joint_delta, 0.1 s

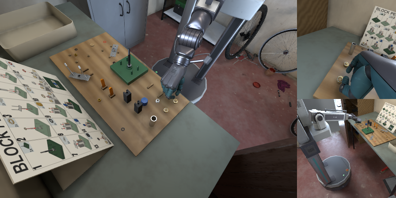R joints -7 69 31 11 -25 17, 656 123 847, 11 36 -93, 98 -20 4, 0, tips 17 35 104, 18 61 105, 6 36 87, -9 31 79, -18 32 70. Torso joints 705. Base. Camera 989 153 1325, -46 -21 -86, -57 82 11

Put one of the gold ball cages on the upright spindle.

R489493505485509521509t500493501i499507501m500500500r500500500l500500500
